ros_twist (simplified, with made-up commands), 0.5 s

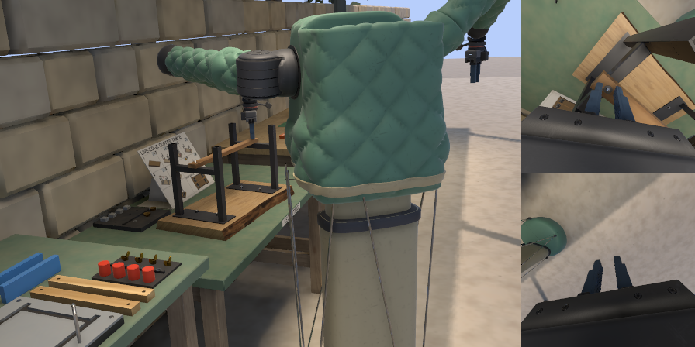R 506 -770 1222, 0 0 -100, 55 -84 0, 22. L 899 92 1005, 0 0 -100, -97 23 0, 22. Base. Camera -1429 601 1491, 94 -22 -27, -24 -97 -6

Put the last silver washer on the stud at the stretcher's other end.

right_twist: {linear: {x: 0.000, y: -0.001, z: -0.001}, angular: {x: 0.00, y: 0.00, z: 0.00}}
right_gripper: {position: 0.022}
left_twist: {linear: {x: -0.006, y: 0.038, z: 0.039}, angular: {x: 0.00, y: 0.00, z: -0.01}}
left_gripper: {position: 0.022}
cmd_vel: {linear: {x: 0.000, y: 0.000}, angular: {z: 0.000}}
